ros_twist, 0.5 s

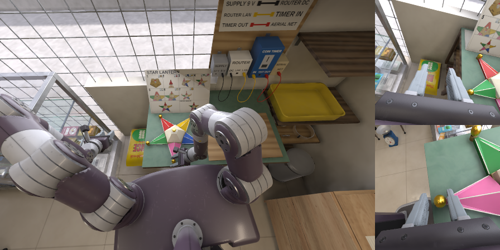R 266 31 32, 10 66 -74, 99 -14 1, 39. L 418 345 200, 78 -7 -62, -9 -100 0, 40. Base. Camera 7 -10 886, 50 -8 -86, -16 -99 0

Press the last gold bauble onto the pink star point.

right_twist: {linear: {x: 0.000, y: -0.001, z: 0.046}, angular: {x: 0.00, y: -0.01, z: 0.00}}
right_gripper: {position: 0.039}
left_twist: {linear: {x: 0.001, y: 0.000, z: -0.001}, angular: {x: 0.00, y: 0.00, z: 0.00}}
left_gripper: {position: 0.040}
cmd_vel: {linear: {x: 0.000, y: 0.000}, angular: {z: 0.000}}
